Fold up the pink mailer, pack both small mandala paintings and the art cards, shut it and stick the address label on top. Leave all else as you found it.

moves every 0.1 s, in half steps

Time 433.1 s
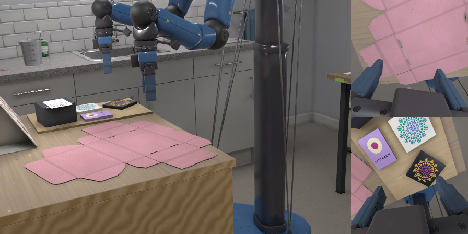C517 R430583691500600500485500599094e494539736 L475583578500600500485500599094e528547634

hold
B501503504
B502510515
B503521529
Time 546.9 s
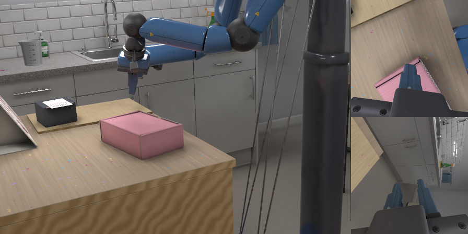C517 R453591715491540591496408540030e536553676 L459589619486594532598517494000e545543587

B504475556
B505472563
B505469569
B506467574
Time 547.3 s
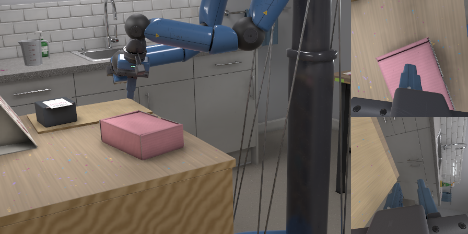C517 R433591696473540587488409538030e523553675 L458589603480594528598517514000e549543589

B506466576
B506466577
B506466577
B506467574
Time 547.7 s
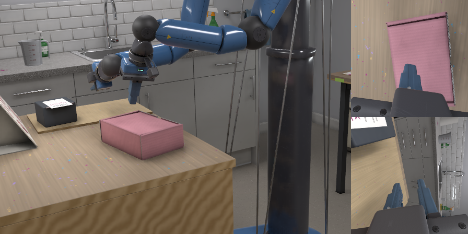C517 R415591670453540579479409535030e508553671 L462589585474594522592517536000e553543593

B505469569
B505472564
B504475557
B503479549
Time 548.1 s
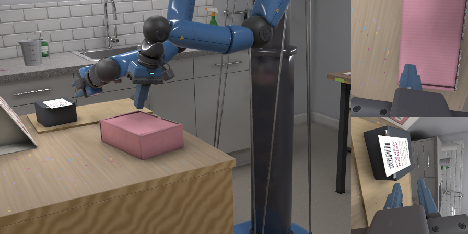C517 R406591646439540569473409530030e497553664 L467589572470594517583517553000e556543596

B502483539
B502487528
B501492517
hold
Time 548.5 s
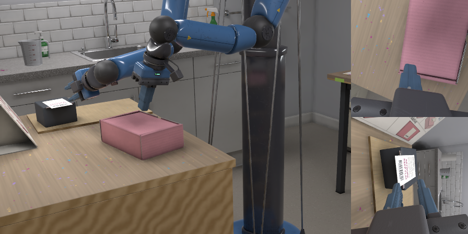C517 R404591636434540564471409528030e492553660 L470589567469594515579517559000e557543598

hold
hold
hold
hold
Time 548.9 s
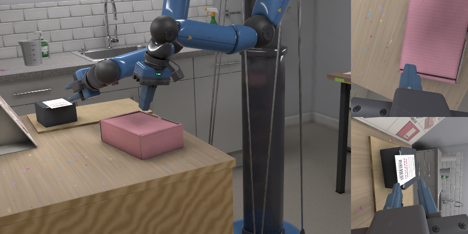C517 R404591636434540564471408528030e492553660 L471589567469594515579517559000e557543598

hold
R485526508510498512500
R472550515521498522500
R468550520519498520500
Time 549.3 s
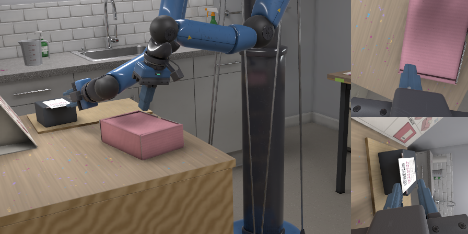C517 R400598639430527567480404518030e489552657 L471589567469594515579517559000e557543598

R467536521512498514500
R469522525506498505500
R474512525501500501500
R487506518
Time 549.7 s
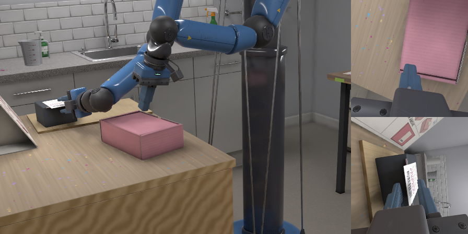C517 R394602644429521567485402514030e483550654 L470589567469594515579517559000e557543598

hold
hold
R501500499500500500470
hold
